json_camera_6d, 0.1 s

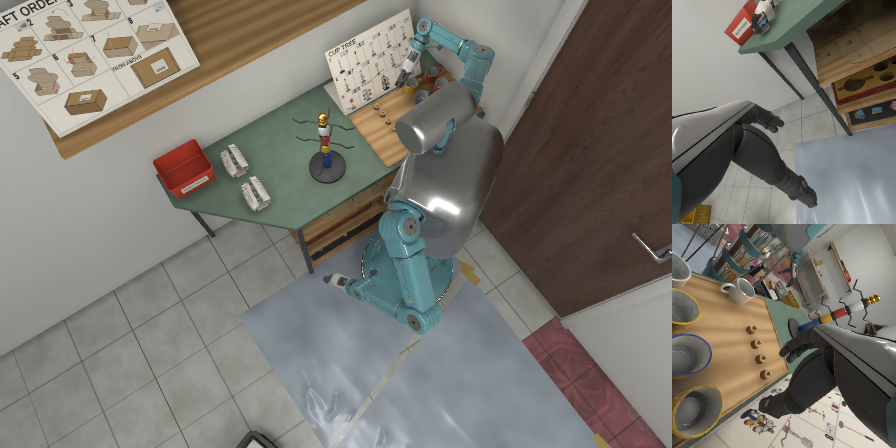R 283 -623 2003, -24 31 92, -44 81 -38, 68, tips 15 5 124, 24 88 125, 7 88 125. L 21 247 1889, 3 36 93, 89 42 -19, 96, tips 15 12 123, 21 -106 124, 4 -106 125. Base. Camera 2586, -3 -36 -93
{"right": {"position": [0.283, -0.623, 2.003], "rotation": [0.866, 0.497, 0.057, -0.441, 0.812, -0.382], "gripper": 0.068, "thumb": [0.015, 0.005, 0.124], "index": [0.024, 0.088, 0.125], "middle": [0.007, 0.088, 0.125]}, "left": {"position": [0.021, 0.247, 1.889], "rotation": [0.459, -0.834, 0.306, 0.888, 0.418, -0.193], "gripper": 0.096, "thumb": [0.015, 0.012, 0.123], "index": [0.021, -0.106, 0.124], "middle": [0.004, -0.106, 0.125]}, "base": [0.000, 0.000, 0.000]}

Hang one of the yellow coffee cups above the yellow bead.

{"right": {"position": [0.316, -0.639, 2.036], "rotation": [0.864, 0.500, 0.051, -0.456, 0.823, -0.339], "gripper": 0.068, "thumb": [0.015, 0.005, 0.124], "index": [0.024, 0.088, 0.125], "middle": [0.007, 0.089, 0.125]}, "left": {"position": [0.021, 0.247, 1.889], "rotation": [0.459, -0.834, 0.306, 0.888, 0.417, -0.194], "gripper": 0.096, "thumb": [0.015, 0.012, 0.123], "index": [0.021, -0.106, 0.124], "middle": [0.004, -0.106, 0.125]}, "base": [0.000, 0.000, 0.000]}
